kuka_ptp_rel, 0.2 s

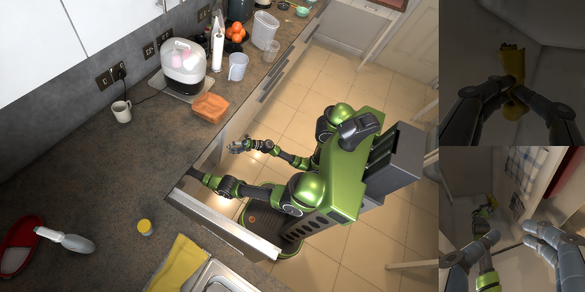R joints -14 -21 127 89 -20 96, 508 -30 709, 75 51 -43, -35 -24 -90, 28, tips 0 -23 145, 12 22 146, -12 22 147. L joints 4 44 40 71 10 109, 912 313 632, 71 17 -68, 66 15 73, 0, tips 0 10 144, 12 -4 146, -12 -3 147. Torso joints 306. Base. Camera 251 693 1903, 23 -49 -84, -84 -54 9

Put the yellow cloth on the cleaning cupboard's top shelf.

R: GRIP(28.3)
L: PTP_REL {A1 -0.05, A2 0.27, A3 -1.47, A4 -5.99, A5 0.75, A6 6.35}
